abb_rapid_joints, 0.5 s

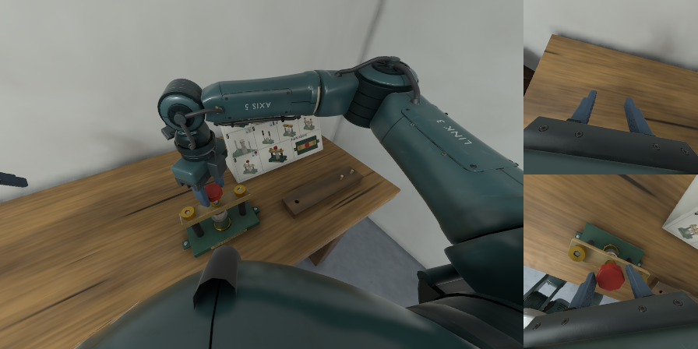R joints 97 7 -92 96 -83 89 -149, 384 53 171, 0 0 -100, 85 -53 0, 53. L joints 127 95 -119 114 -112 71 42, 449 497 206, 55 19 -81, 34 -94 1, 50. Torso joints 369. Base. Head -11 46. Camera 108 -15 498, 68 -13 -72, -18 -98 0
T_ROB_R: MoveAbsJ [97.5,6.9,-91.6,95.8,-82.6,88.6,-149.5], vmax, fine, tool0;
T_ROB_R: g_MoveTo 53.0;
T_ROB_L: MoveAbsJ [127.4,94.9,-119.4,113.9,-112.4,70.7,42.0], vmax, fine, tool0;
T_ROB_L: g_MoveTo 50.4;
Set_torso [369.4];
Set_base [0.0,0.0,0.0];
Set_head [-10.6,46.1];

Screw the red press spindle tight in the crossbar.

T_ROB_R: MoveAbsJ [97.4,6.9,-91.5,95.7,-82.6,88.6,-150.3], vmax, fine, tool0;
T_ROB_R: g_MoveTo 13.8;
Set_base [0.1,0.1,0.0];
Set_head [-10.5,46.1];
